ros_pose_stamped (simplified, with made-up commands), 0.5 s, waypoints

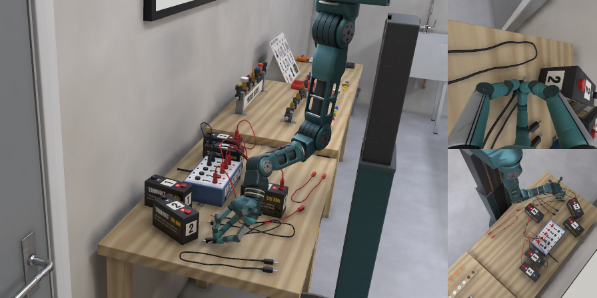R 299 361 42, 58 33 -74, 75 -57 33, 5, tips 0 -14 151, 3 2 149, -13 7 151. Base. Camera -57 1632 888, 25 -89 -39, -95 -30 6
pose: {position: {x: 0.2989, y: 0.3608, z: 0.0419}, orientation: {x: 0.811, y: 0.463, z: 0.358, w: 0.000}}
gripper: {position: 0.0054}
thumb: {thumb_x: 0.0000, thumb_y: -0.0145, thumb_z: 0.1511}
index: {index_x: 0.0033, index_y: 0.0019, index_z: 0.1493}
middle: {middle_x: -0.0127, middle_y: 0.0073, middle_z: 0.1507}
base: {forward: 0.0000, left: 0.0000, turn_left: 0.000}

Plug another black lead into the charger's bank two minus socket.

pose: {position: {x: 0.2991, y: 0.3612, z: 0.0421}, orientation: {x: 0.810, y: 0.463, z: 0.359, w: 0.000}}
gripper: {position: 0.0000}
thumb: {thumb_x: 0.0000, thumb_y: -0.0066, thumb_z: 0.1471}
index: {index_x: 0.0009, index_y: 0.0007, index_z: 0.1485}
middle: {middle_x: -0.0047, middle_y: -0.0006, middle_z: 0.1457}
base: {forward: -0.0001, left: 0.0000, turn_left: 0.000}
